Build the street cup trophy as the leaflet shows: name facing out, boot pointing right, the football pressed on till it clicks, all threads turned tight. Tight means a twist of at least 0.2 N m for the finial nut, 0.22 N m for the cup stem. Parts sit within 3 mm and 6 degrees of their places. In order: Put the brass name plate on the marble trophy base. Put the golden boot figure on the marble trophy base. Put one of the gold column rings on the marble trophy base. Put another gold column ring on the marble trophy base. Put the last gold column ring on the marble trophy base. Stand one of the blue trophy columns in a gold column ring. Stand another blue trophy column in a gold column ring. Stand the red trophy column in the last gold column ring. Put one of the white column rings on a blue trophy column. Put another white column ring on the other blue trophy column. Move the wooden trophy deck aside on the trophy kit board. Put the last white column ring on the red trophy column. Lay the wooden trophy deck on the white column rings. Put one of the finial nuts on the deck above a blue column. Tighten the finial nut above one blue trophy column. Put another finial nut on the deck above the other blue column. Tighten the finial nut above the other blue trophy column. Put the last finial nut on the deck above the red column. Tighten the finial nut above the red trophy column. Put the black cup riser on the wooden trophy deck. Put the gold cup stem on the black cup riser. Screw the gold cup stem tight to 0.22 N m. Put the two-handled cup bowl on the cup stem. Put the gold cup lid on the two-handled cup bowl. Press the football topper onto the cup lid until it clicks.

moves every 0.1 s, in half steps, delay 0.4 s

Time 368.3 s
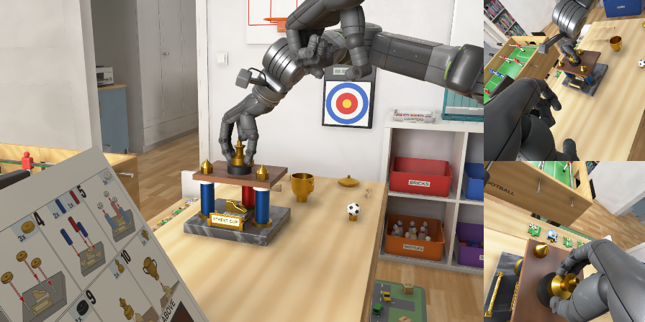C515 R500556475499600499438500578027t515525624i523567625m506567625r490543556l478542551e565498514 L531512397512599507554500416027t516483607i516424608m506456574r490460566l479461560e566495307

R503496497500512500500
hold
hold
R501498496498498500500t502514496i499493498m500493497
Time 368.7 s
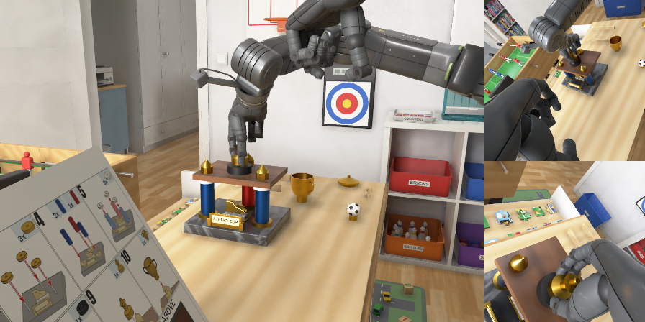C515 R500557475500600500494500600027t515525624i523567625m506567625r490543556l478542551e558495502 L531512397512599507554500416027t516483607i516424608m506456574r490460566l479461560e566496307

R501498496498494500500t500504499i500498499m500498499
R503498497500492500500t500499500i500501500m500501500
R503498497500490500500t500498500i500501500m500501500
R502498498500480500500t500498500i500501500m500501500
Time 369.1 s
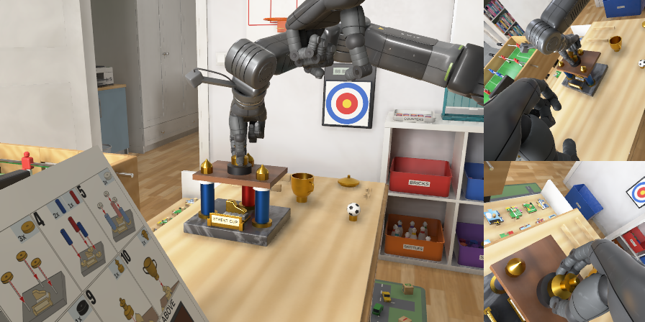C515 R500556475500600500496500600027t515525624i523567625m506567625r490543556l478542551e558495502 L531512397512599507554500416027t516483607i516424608m506456574r490460566l479461560e566496307

R502496500500462500500t500497500i500502500m500502500
R500496500500430500500t500496500i500503500m500504500e533492544
R500496500500402500500
R502496500500384500500
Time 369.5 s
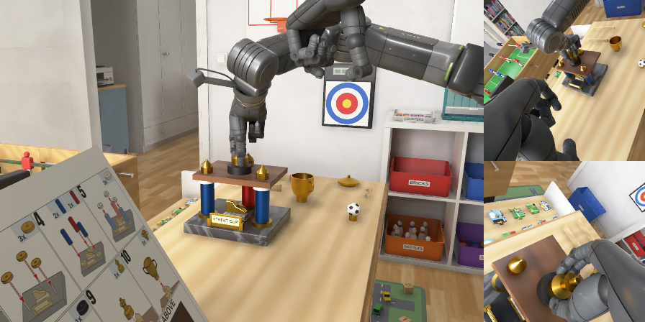C515 R500557475500600500490500600031t515524624i524570625m506569625r490543556l478542551e559495504 L531512397512599507554500416027t516483607i516424608m506456574r490460566l479461560e566496307

R504498501500380500500r500498504l500498504e571518585
R502498500498378502500l500499503
R502498498498380502500i500501500r500498507l501498506e573524569
R502496500500388502500l501499503
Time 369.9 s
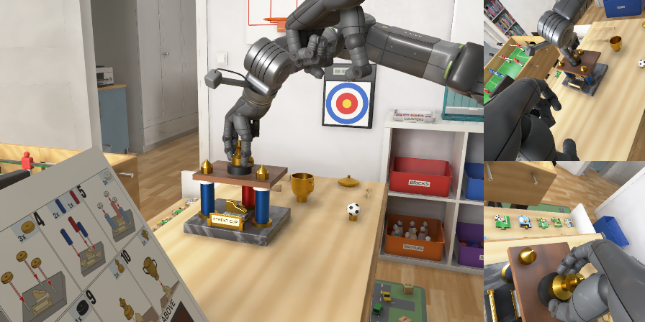C515 R499556475500600500435500576038t515520624i524573625m506573625r490543556l478542551e567494515 L531512397512599507554500416027t516483607i516424608m506456574r490460566l479461560e566495307

R502496498500398502500m501501500r500500502l500500502
R502498500500404502500r500500502l500500502
R500498500498408502500
R500498500498412500500
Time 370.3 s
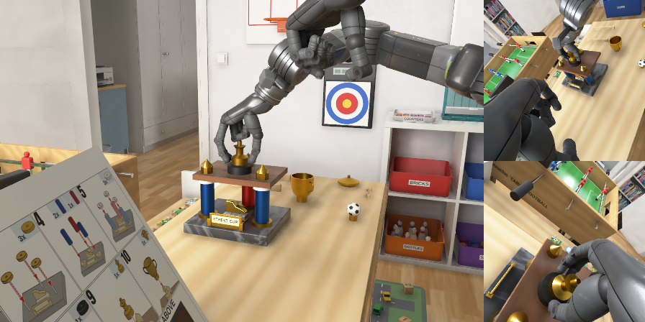C515 R500556475500600500400500507039t515520624i524574625m506573625r490541562l479539556e581499529 L531512397512599507554500416027t516483607i516424608m506456574r490460566l479461560e566495307

R500498498500410500500r500500502l500500502
R502496498500406502500
R502496498500402502500
R502496498500392500500r500499501
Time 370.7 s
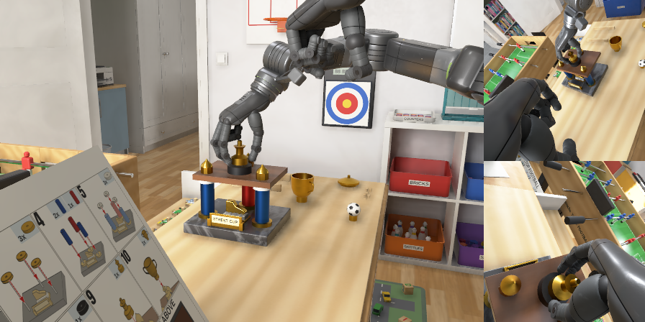C515 R500557475500600500415500448039t515519624i524574625m507574625r490541564l478539558e584504532 L531512397512599507554500416027t516483607i516424608m506456574r490460566l479461560e566496307

R503498497500382500500e418514435
R503498497500376502500
R503498497500378502500
R503498497500378500500
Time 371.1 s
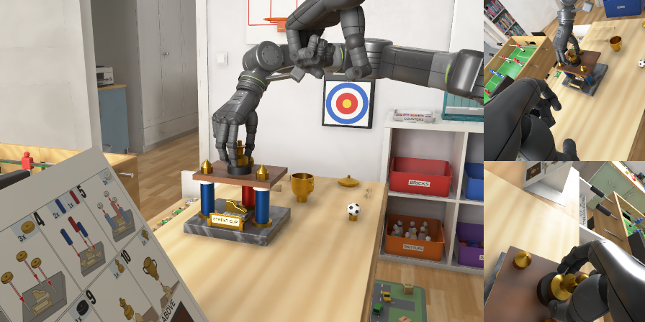C515 R500556475500600500455500411040t515519624i524574625m507574625r490541566l478539559e577509528 L531512397512599507554500416027t516483607i516424608m506456574r490460566l479461560e566496307

R503496497502392500500e422494391
R503496497502432500500
R504494501502472500500
hold
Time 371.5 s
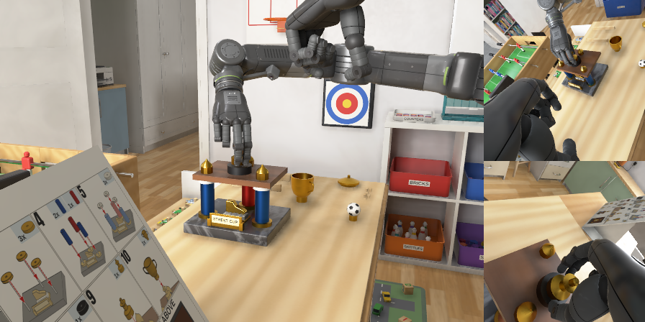C515 R500556475500600499533499406040t515519624i524574625m507574625r490540566l478539559e561511511 L531512397512599507554500416027t516483607i516424608m506456574r490460566l479461560e566495307

hold
hold
hold
R500500498502500500500
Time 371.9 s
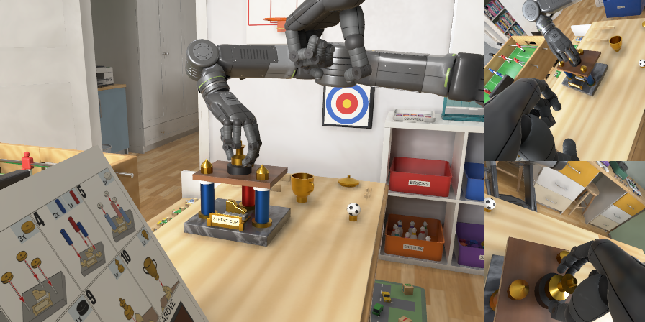C515 R500556475500600499568499426040t515519624i524574625m507574625r490540566l478539559e555510502 L531512397512599507554500416027t516483607i516424608m506456574r490460566l479461560e566495307

hold
hold
hold
R504498499500504500500t500503500i500496500m500497500
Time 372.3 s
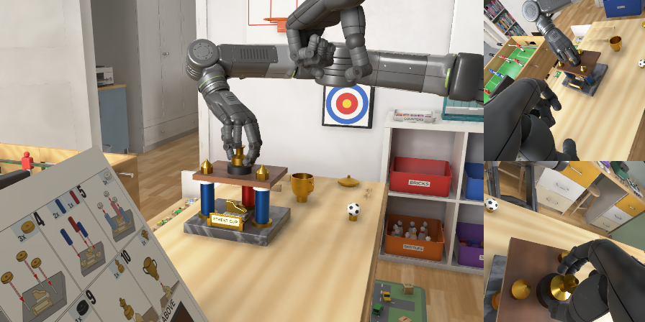C515 R500556475500600499567499426040t515519624i524574625m507574625r490540566l478539559e555510502 L531512397512599507554500416027t516483607i516424608m506456574r490460566l479461560e566495307

R504498499500506500500t500504500i500495500m500495500
R504498501500508500500
R502498500500508500500t500499500i500495500m500495500
R502498498500510502500i500496500m500495500
R502496498500516500500t501503500i500499500m500499500l501500500
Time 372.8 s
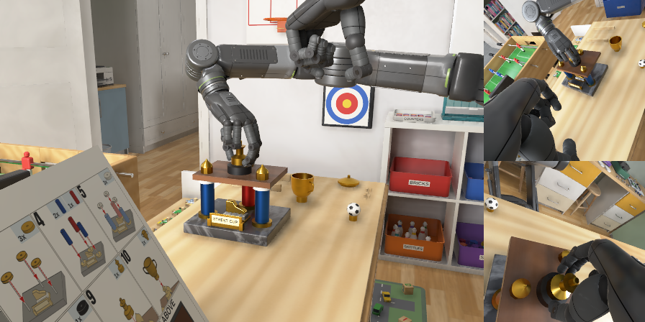C515 R500557475500600500567500425037t515521624i524572625m507573625r490540566l478539559e555510503 L531512397512599507554500416027t516483607i516424608m506456574r490460566l479461560e566495307

R502496498502548500500t501514497i499495498m499496498r500500498l501500498
R502498500502584500500t502524494i499491497m499492496r500500497
R504498501500606502500t503526493i498488497m499489496l501500497e573496596
R502496498498612502500t503525493i498487497m500489496r500500497
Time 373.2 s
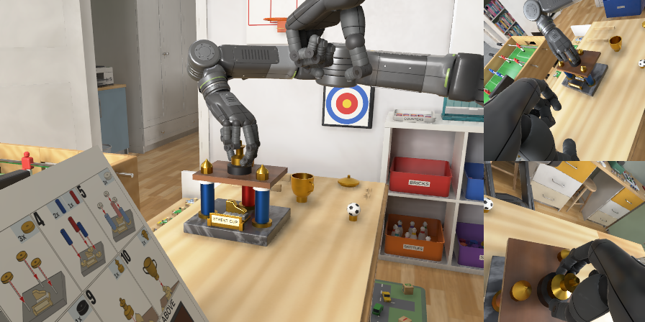C515 R500557475500600500562500422032t515521624i524567625m507567625r490540566l478539559e557510505 L531512397512599507554500416027t516483607i516424608m506456574r490460566l479461560e566495307

R502496498498614502500t504525493m500488496r500500497l500500498
R502498498500612500500l500500498e576488564
R502496498500606500500i498487496r500500497l500500498
R500498498500598502500e550468532
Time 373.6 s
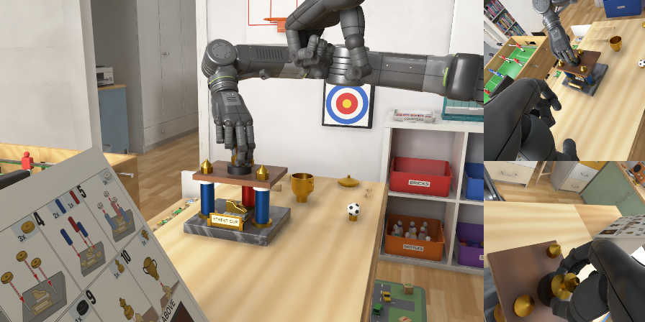C515 R500557475500600501503501400027t514525624i524567625m506567625r491540563l479540557e569509521 L531512397512599507554500416027t516483607i516424608m506456574r490460566l479461560e566495307

R500498498500592502500r500500497l500501498
R502496498500590502500
R502498498500588500500
R500498498500590500500r499501499l500501498e496464489
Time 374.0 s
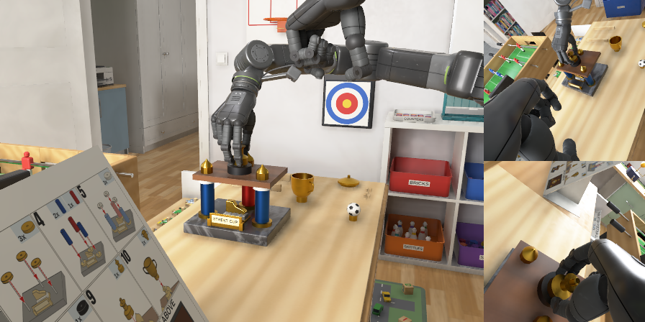C515 R500557475500600500437500422027t514525624i524566625m506567625r491540560l479540554e582506531 L531512397512599507554500416027t516483607i516424608m506456574r490460566l479461560e566496307

R500498498500590500500
R502496498500596500500
R502498498500604500500r500501499l500501499e451468454
R502498498500610500500
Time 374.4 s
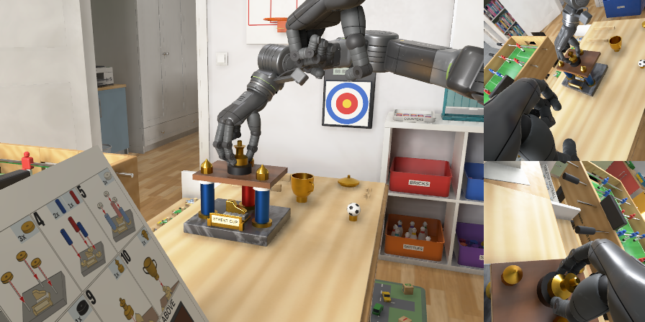C515 R500557475500600500407500463027t514525624i524566625m506567625r491540558l479541553e584501531 L531512397512599507554500416027t516483607i516424608m506456574r490460566l479461560e566496307

R502496498500612500500e433466430
R502496498500614498500r500502499
R502496498502616498500e431480415
R502496498502614498500
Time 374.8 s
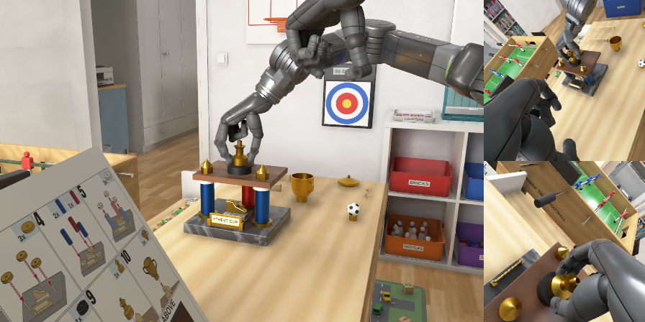C515 R500557475500600499407500536027t514525624i524566625m506567625r490541557l478542551e577494524 L531512397512599507554500416027t516483607i516424608m506456574r490460566l479461560e566496307

R502496498500614498500e439502415
R502496498500592498500
R502496498500552500500
hold
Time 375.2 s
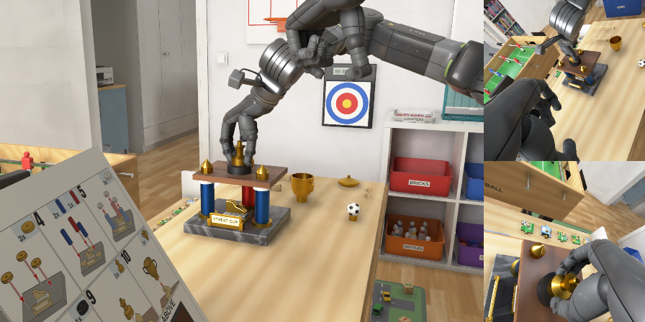C515 R500557475499600499448500585027t514525624i524566625m506567625r490543556l478542551e564491509 L531512397512599507554500416027t516483607i516424608m506456574r490460566l479461560e566496307

hold
hold
hold
hold
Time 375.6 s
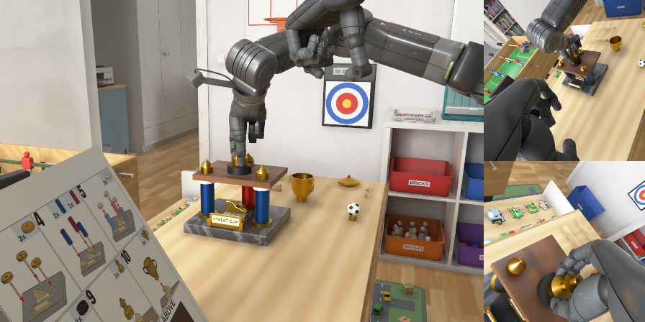C515 R500557475499600500496500600027t514525624i524566625m506567625r490543556l478542551e559492501 L531512397512599507554500416027t516483607i516424608m506456574r490460566l479461560e566496307

hold
R502494498
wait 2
R502494500500498500500t502513497i499493498m500494498
R502494500500494500500t500499500i500499500m500499500
R502494498500492500500i500501500m500501500
R502496498500490500500t500499500i500502500m500502500
R502496498500480500500t500499500i500502500m500502500
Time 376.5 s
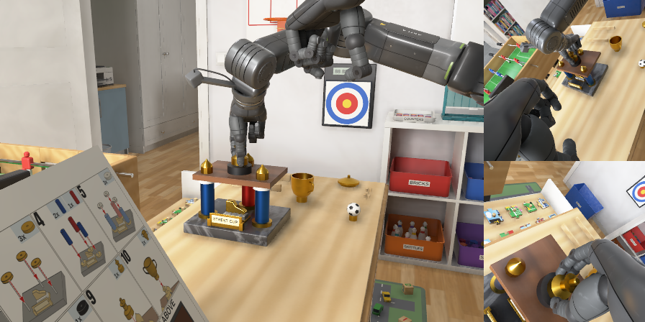C515 R500557475500600500495500600027t514525624i524567625m506567625r490543556l478542551e559492501 L531512397512599507554500416027t516483607i516424608m506456574r490460566l479461560e566496307

R502498498500464500500t500498500i500502500m500503500
R502498500500432500500t500496500i500505500m500505500r500499504l500498503e530492541
R502498500500402500500t501497500m500504500l500499503
R504498501500384500500t501499500r500498507l501498506
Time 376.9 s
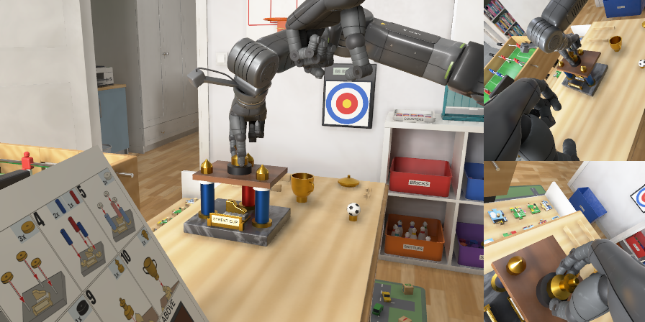C515 R500556475500600500488500599032t514522624i524569625m506569625r490543556l478542551e560491503 L531512397512599507554500416027t516483607i516424608m506456574r490460566l479461560e566496307

R504498501500380502500l500499503e569518585
R502498500500380502500r500500503
R502498498500380502500r500500502l500500502
R502498498500388500500r500500502e559530556
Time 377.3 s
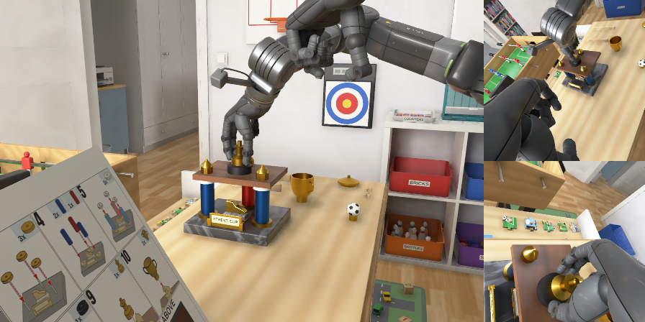C515 R500556475501600500428501569039t515519624i524574625m506574625r490541562l478540555e568491514 L531512397512599507554500416027t516483607i516424608m506456574r490460566l479461560e566496307

R502498500500398500500
R500496500500408502500r500500502l500500502
R500498498498412502500
R500498498498414500500
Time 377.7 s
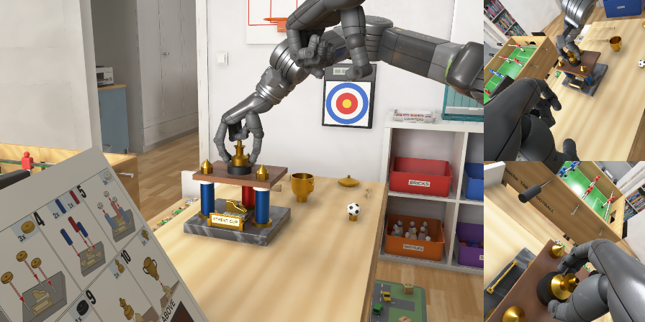C515 R500556475500600501400500499039t515519624i524574625m506574625r490541565l478540558e581497528 L531512397512599507554500416027t516483607i516424608m506456574r490460566l479461560e566496307

R500498498500414500500l501499501
R502498498500412502500
R502498498500410502500
R502498498500400500500
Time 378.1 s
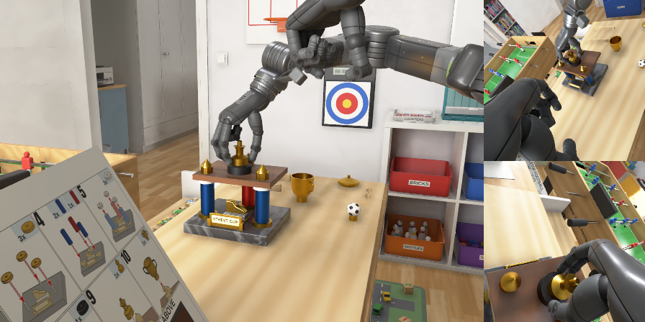C515 R500556475500600500413500450039t515519624i524574625m506574625r490541566l478540559e585501532 L531512397512599507554500416027t516483607i516424608m506456574r490460566l479461560e566496307

R503496497502388500500e426516445
R503496497500380500500
R503496497500378502500
R502498498500376500500e411506394
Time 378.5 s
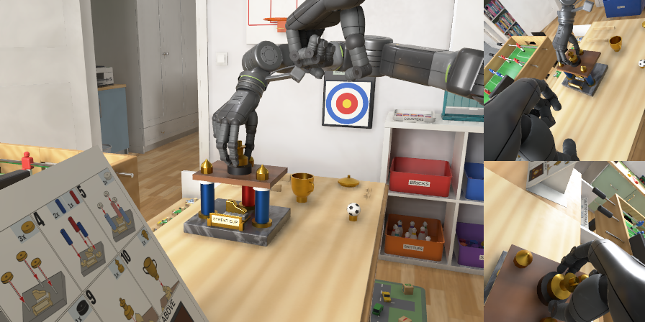C515 R500556476500600500465500406039t515519624i524574625m506574625r490541566l479539560e579507529 L531512397512599507554500416027t516483607i516424608m506456574r490460566l479461560e566495307

R502498498502380500500
R502496498502414500500
R505496497502458500500
R504496501
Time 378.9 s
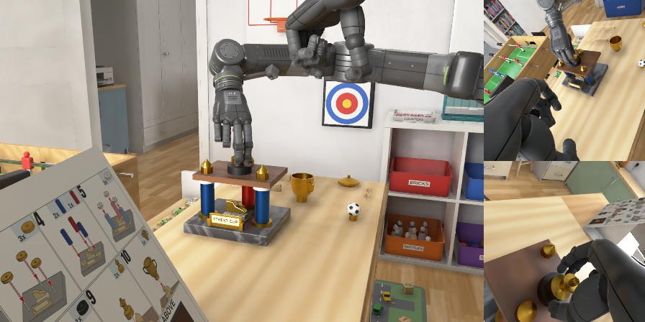C515 R500557475500600499544499410039t515519624i524574625m506574625r490541566l479539560e562509513 L531512397512599507554500416027t516483607i516424608m506456574r490460566l479461560e566495307

hold
hold
R502498500502504498500t500505500i500495500m500495500
R502498502502506498500
